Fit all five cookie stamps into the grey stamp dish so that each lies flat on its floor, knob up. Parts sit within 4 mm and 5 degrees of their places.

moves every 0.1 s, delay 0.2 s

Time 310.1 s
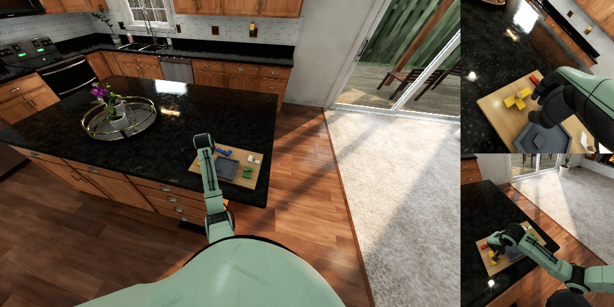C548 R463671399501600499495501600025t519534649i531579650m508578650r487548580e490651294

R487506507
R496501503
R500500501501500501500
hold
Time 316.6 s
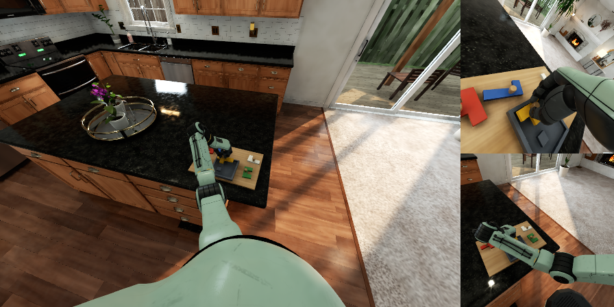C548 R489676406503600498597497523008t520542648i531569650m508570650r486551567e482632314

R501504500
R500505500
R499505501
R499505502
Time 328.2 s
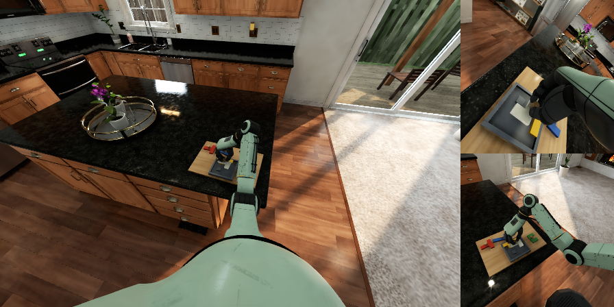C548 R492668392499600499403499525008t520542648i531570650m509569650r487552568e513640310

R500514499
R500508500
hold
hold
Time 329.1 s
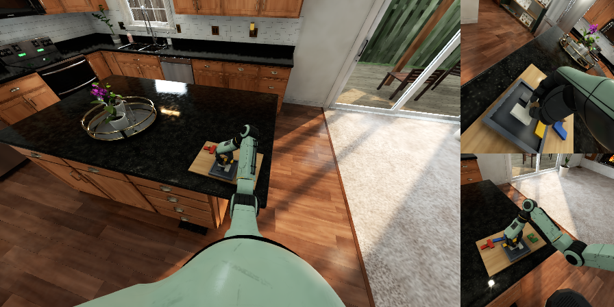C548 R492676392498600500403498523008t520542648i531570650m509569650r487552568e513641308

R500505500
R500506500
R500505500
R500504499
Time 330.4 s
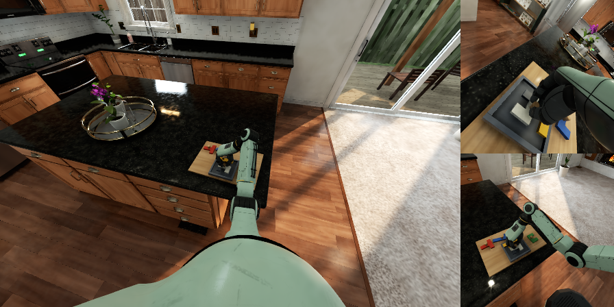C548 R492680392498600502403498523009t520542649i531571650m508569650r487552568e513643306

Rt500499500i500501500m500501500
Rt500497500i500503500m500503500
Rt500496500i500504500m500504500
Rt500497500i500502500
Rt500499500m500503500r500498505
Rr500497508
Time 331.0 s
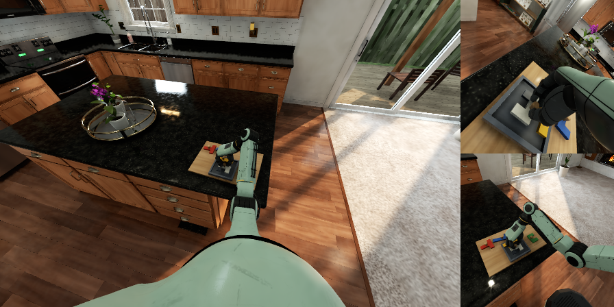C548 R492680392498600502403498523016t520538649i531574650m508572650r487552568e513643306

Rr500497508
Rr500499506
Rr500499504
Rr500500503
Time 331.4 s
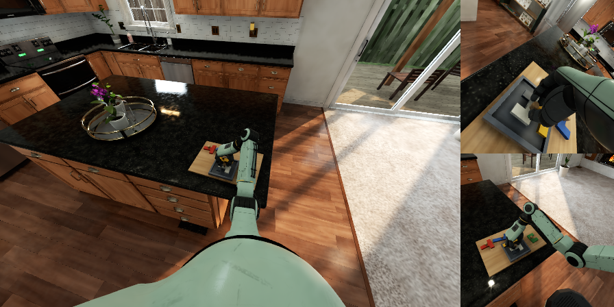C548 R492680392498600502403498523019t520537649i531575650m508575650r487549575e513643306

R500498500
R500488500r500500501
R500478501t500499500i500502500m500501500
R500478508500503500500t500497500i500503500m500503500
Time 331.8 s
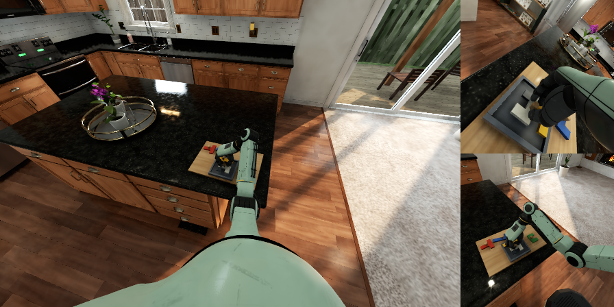C548 R492680392498600502403498523019t520537649i531575650m508575650r487549579e513643306

R499484518500506500500
R498492530499509500500
R498498540499512499500
R498503546499514499500
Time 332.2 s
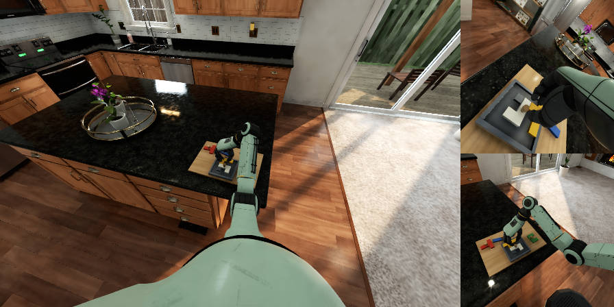C548 R492671396498600502404498528023t519535649i531577650m508578650r487548580e513639310

R497505547500515499500
R498508540501514499500
R499510531501511499500
R499508518501506500500
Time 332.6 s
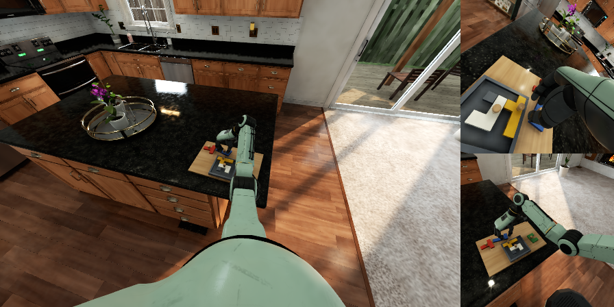C548 R491672415499600499411500546025t519534649i531578650m508578650r487548580e512627321

hold
hold
hold
R500509500
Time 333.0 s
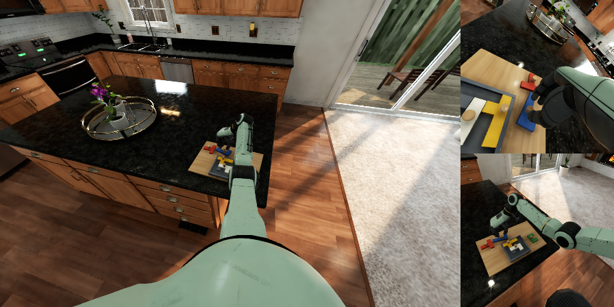C548 R491675424499600499416500555025t519534649i531578650m508578650r487548580e512620326

R500517501t500502500i500498500m500498500
R500517500t500505499m500498499
R500511500501500499500t500502500i500499500m500498500
R500506500
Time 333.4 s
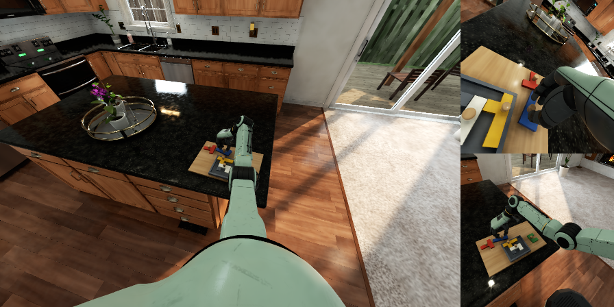C548 R491679424499600500416500555024t519534649i531578650m508578650r487548580e512620326

hold
hold
Rt500502500i500498500m500498500
Rt500505500i500495500m500494500
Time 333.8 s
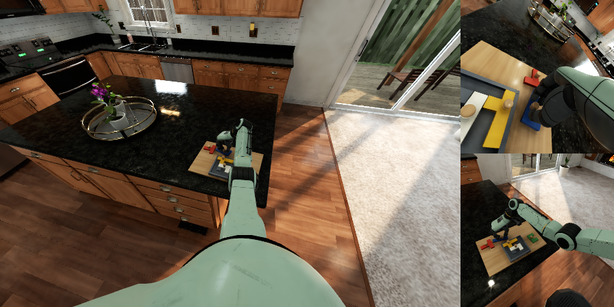C548 R491682424500600500416500555021t519536649i531576650m508576650r487548580e512621326

Rt500505500
Rt500505500i500495500m500494500
Rt500505500i500495500m500494500
Rt500500499i500499500m500497500
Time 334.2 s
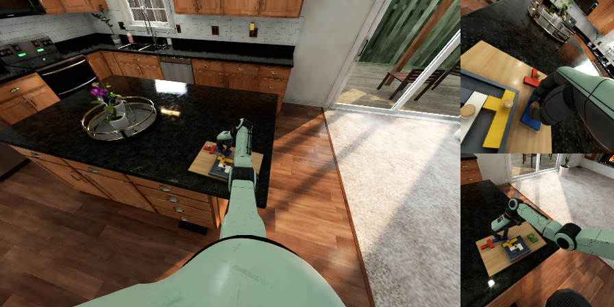C548 R491682424500600500416500555012t520540649i531572650m508571650r487548580e512621326

Rt500504498i499498499m500498498
Rt501509497i499497498m500497497r500500497
Rt501508498i499498499m500498498r500500496
hold
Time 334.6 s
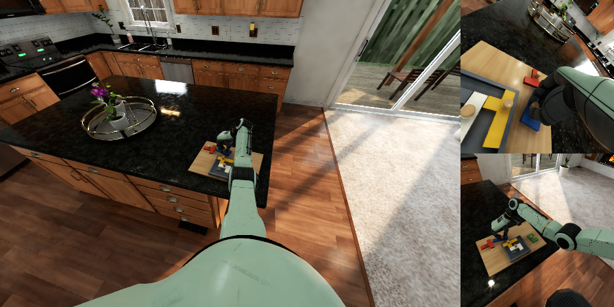C548 R491682424500600500416500555009t519541649i531570650m508568650r487548580e512621326

Rr500500497
Ri500497499r500500497
R500499500t500506499r500500497
R500493500r500501497
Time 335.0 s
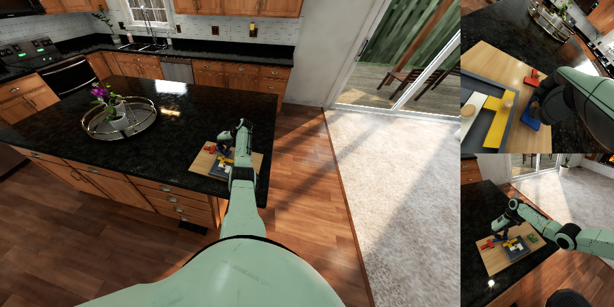C548 R491682424500600500416500555009t520542648i531571650m508569650r487548575e512621326

R500485500
R500476500r500501498
R500472499
R500481500t500506498r500501498
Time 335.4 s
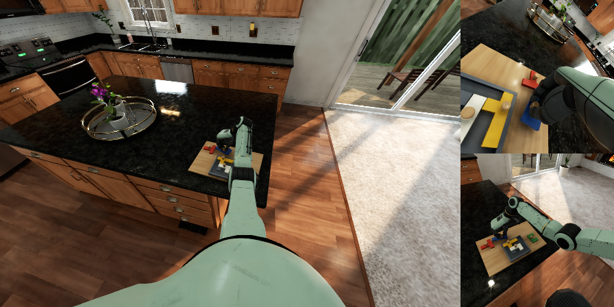C548 R491677424500600500416500555008t520542649i531571650m508569650r487549572e512621325

R500493500t500507498i499496499m500497499r500501498
Rr500501498
Rr500501498
R500499499500501500500
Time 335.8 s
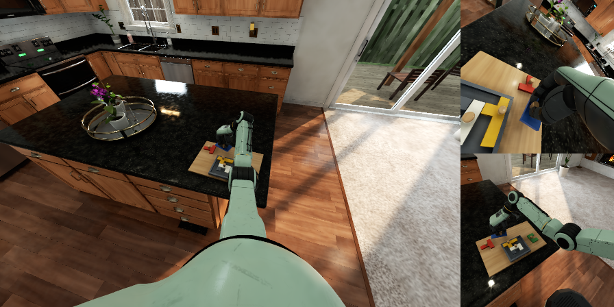C548 R491671424500600501416500555008t520542649i531571650m508569650r487551569e512621326

R499494496500505500500
R497490491500509500500
R495492486500514500500
R493497483500517500500t500508497m500496498
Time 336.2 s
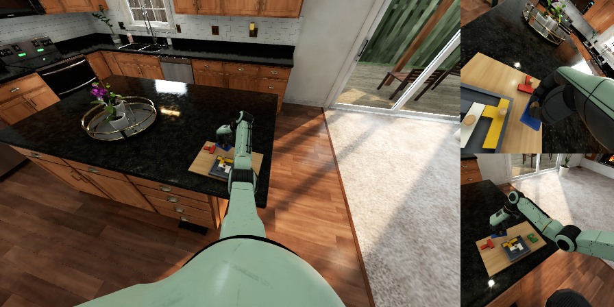C548 R490669423500600501419500559008t520542649i531571650m508569650r487551568e511623324

R492500483500519500500
R492500483500519500500
R493501482500519500500
R493501482499519500500
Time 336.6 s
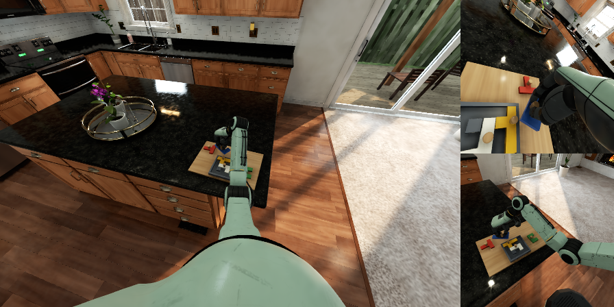C548 R487667415500600501438499578008t520543648i531571650m508569650r487551568e508636314

R493500482499519500500
R493500483500519500500
R493501482500518499500
R492500482500518499500
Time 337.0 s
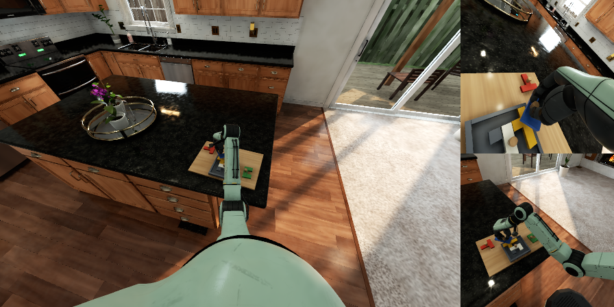C548 R484667407500600501464499593008t520543648i531571650m508569650r487551568e503645304

R493500483499519500500
R493500483499519500500
R493500483500519499500
R492502482499518499500
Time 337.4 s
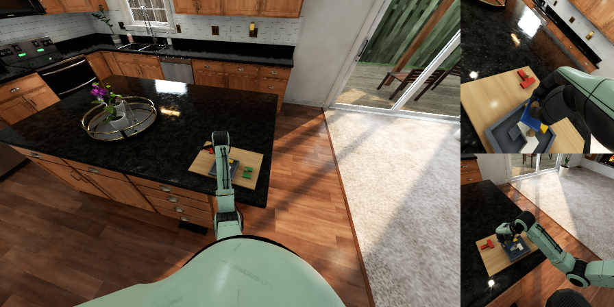C548 R481668400500600501492499600008t520543648i531571650m508569650r487551568e498651295

R493502484499517499500
R494502486500515499500
R495501489500512500500
R497502492499508500500
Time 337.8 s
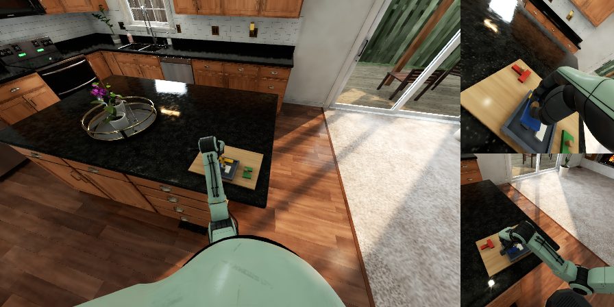C548 R479668392501600501519499598008t520543648i531571650m508569650r487551568e494654290

R499509496499504499500
R499516499t500506499m500497499
R500517500t500505499m500498499
R500514500r500500501
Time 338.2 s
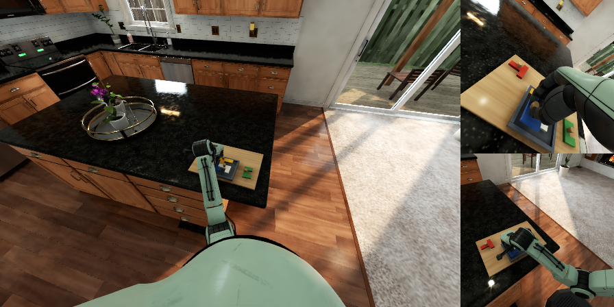C548 R477671389501600501530499595008t520543648i531571650m508569650r487551568e492655287

R500508500
R500503500i499497499
hold
hold
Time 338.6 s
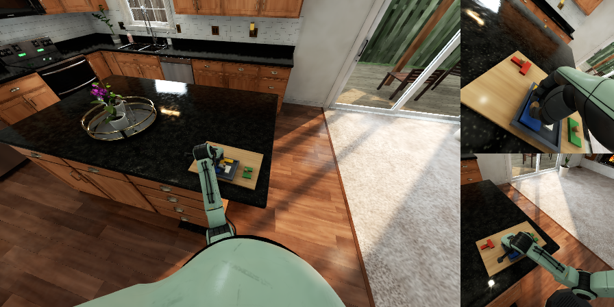C548 R477676390502600500529499596009t520542649i531571650m508569650r487551568e492656285

R501501500501500501500
R501502499501501502500t500506498i499496499m500497499
R501504499
R500505500
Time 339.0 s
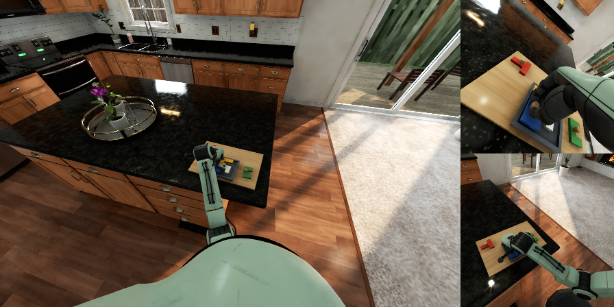C548 R477676389501600501530499596009t520542649i531571650m508569650r487551568e492657284

R500505500t500507498r500500499
R500505500
R500507500
R500508500500501500500t500509498
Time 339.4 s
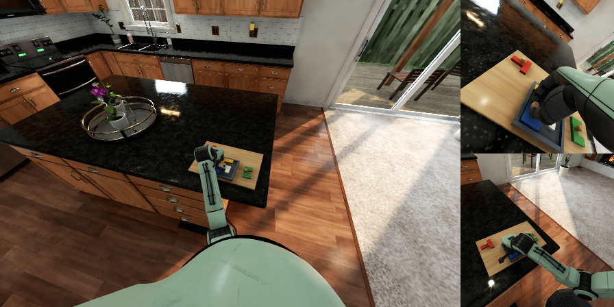C548 R477678390500600501530499595008t520542648i530570650m508568649r487551568e493657283

Ri500495498
hold
hold
R501497500
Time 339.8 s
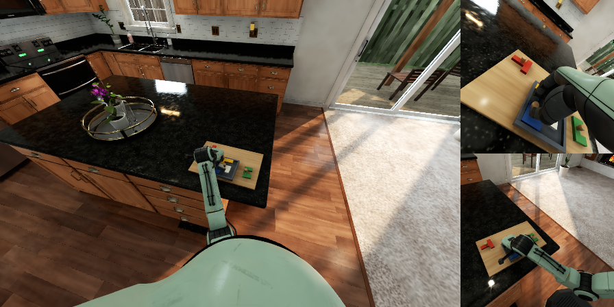C548 R477679390500600502531498595008t519541649i531570650m508568649r487551568e493657283

R501492500
R501491500
R500492499
hold
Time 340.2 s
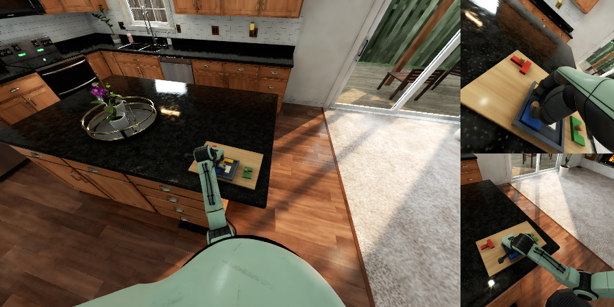C548 R477677389500600502531499595008t519542649i532570650m508568650r487551568e493657283

hold
Rt502508498
hold
hold
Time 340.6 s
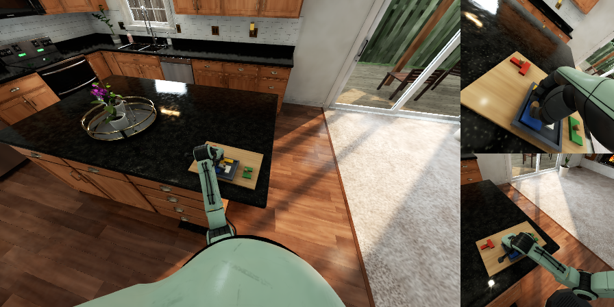C548 R477676389500600502531499595008t519542649i532570650m508568650r487551568e492657284

R501501500499500503500
R502502501498500506500
R503501502497500507500
R503501501498500506500
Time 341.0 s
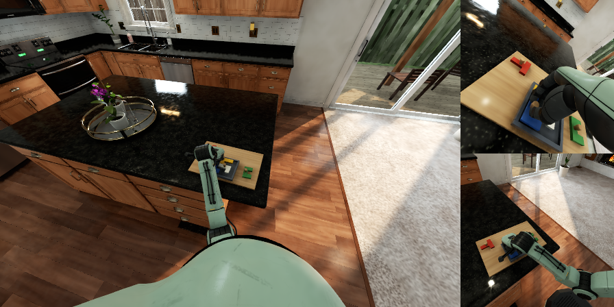C548 R477676389497600500531501595008t519542649i532571650m508568650r487551568e493657284

R502501500499500503500
hold
hold
hold
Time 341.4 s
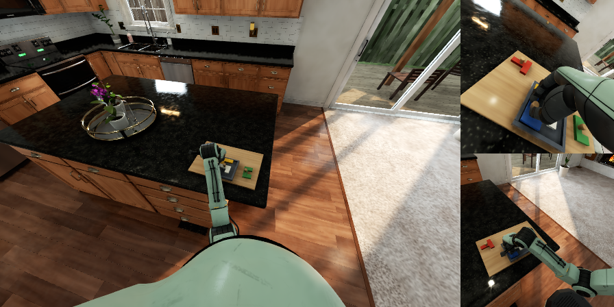C548 R478677389490599498531505595008t519542649i532571650m508568650r487551568e494656285

R500500500500499500500
R500501500500498500500
R500501500500498500500
R500501500
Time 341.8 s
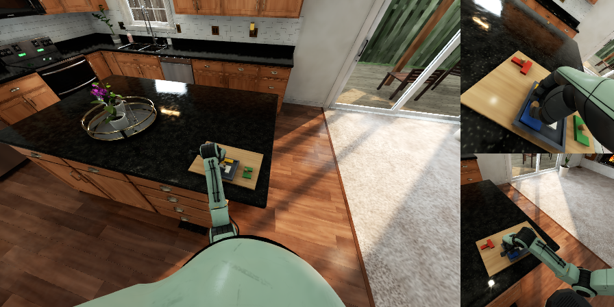C548 R478677389490599498530505595008t519542649i532571650m508568650r487551568e495656285

R500502500
R501504500t502509497
R500505500
R500505500
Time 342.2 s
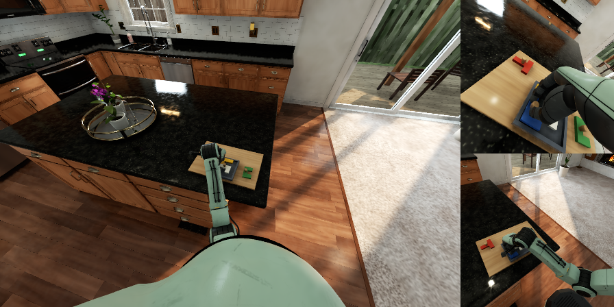C548 R478678389490599497528505596008t519542649i532571650m508568650r487551568e495657285

R500505500
R500504500
R500502500
R500501500
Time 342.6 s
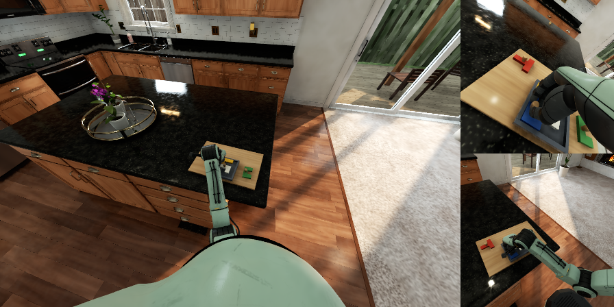C548 R478680389490599497529505596008t520543648i532571650m508568650r487551568e495657284

hold
R500500500500501500500
hold
hold
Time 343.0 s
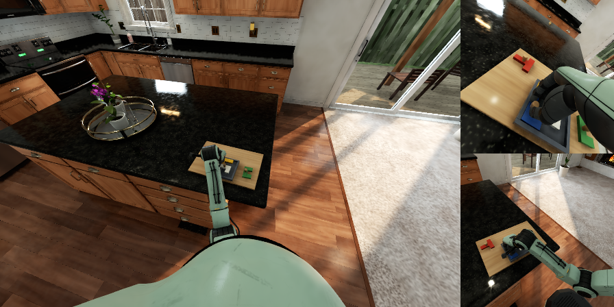C548 R478680390490599498529505596008t520542648i532571650m508568650r487551568e495657284

Rt502506499i499496499m500498500
Rt501502500i500499500m500499500
Rt500499500i500501500m500501500
hold
Ri500501500m500501500
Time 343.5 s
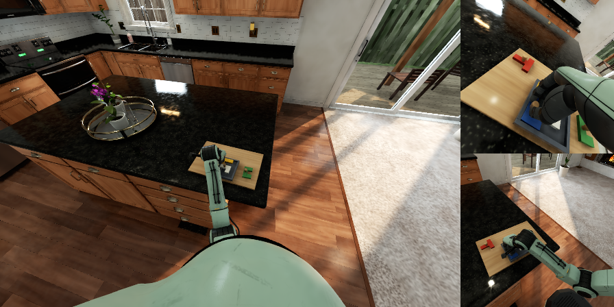C548 R478680390490599498529505595009t520542649i532571650m508569650r487551568e495657284

Rt500499500i500501500m500502500
Rt500497500i500503500m500504500
Rt500496500i500503500m500504500
Rt500498500m500503500r500499502
Rt500499500i499500500m500502500r500498506
Rr500499506
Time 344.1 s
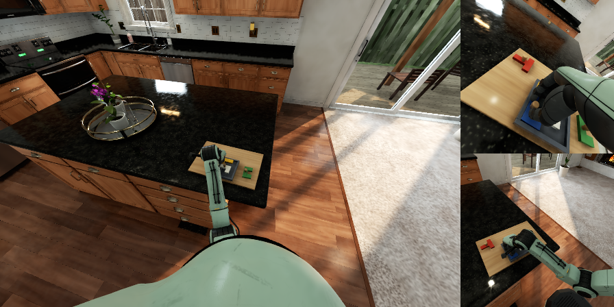C548 R478680390490599498529505595016t520538649i532575650m508573650r487551568e495657284

Rr500499507
Rr500499506
Rr500499505
hold
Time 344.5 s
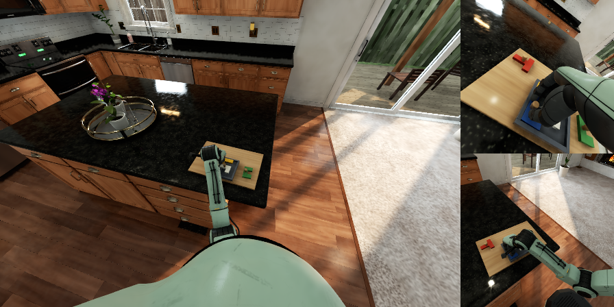C548 R478680390490599498529505595018t520537649i531575650m508575650r487550574e495657284

R500498500
R500487500r500500501
R500477501t500498500i500502500m500502500
R498477506t500497500i500503500m500503500
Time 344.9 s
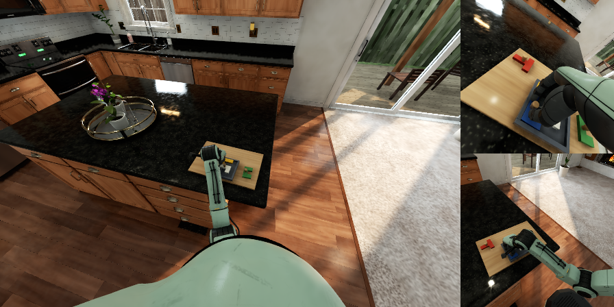C548 R478680390490599498529505595018t520537649i531575650m508575650r487549579e495657284

R495484514500499499500i500503500m500503500
R492491524500499498500
R490497532501499498500
R488500537501499498500
